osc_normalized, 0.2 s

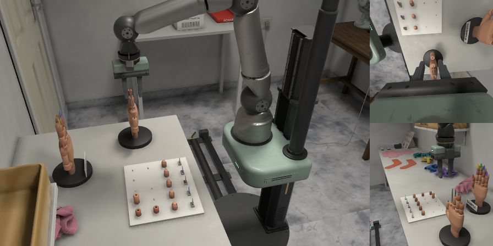R 487 -17 264, 0 0 -100, 100 0 0, 34. Camera 561 989 841, -20 -79 -58, -97 24 0

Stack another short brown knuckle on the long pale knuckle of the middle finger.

[-0.010, 0.270, -0.099, 0.001, 0.005, -0.007, 0.38]
